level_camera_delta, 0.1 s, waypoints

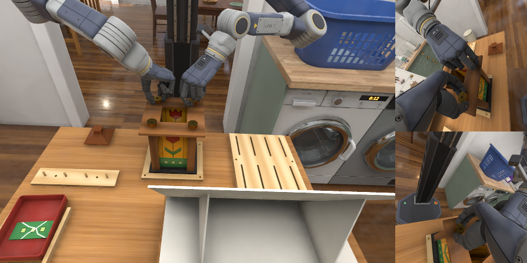R -100 391 580, -1 100 0, 66 1 75, 19, tips 15 29 124, 24 63 125, 6 63 125, -10 40 61, -21 40 55. L 10 390 581, 1 100 0, 78 -1 63, 19, tips 16 -30 124, 24 -64 125, 6 -63 125, -10 -41 62, -21 -40 56. Base. Camera 577, 4 67 74, 100 -6 0

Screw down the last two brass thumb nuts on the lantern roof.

R500501501500566499486t503521493i498491497m500490496r500501497l500500498 L500501500501566501485t500483495i499507498m500509496r500500497l500500497 B500501500
